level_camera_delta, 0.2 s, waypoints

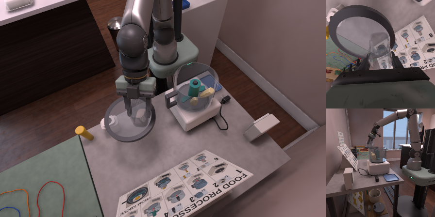R -108 465 242, -6 88 -47, 99 0 -13, 54. Base. Camera 747, -5 87 48, 100 6 0

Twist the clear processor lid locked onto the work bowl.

R530474519501509500490 B500500500
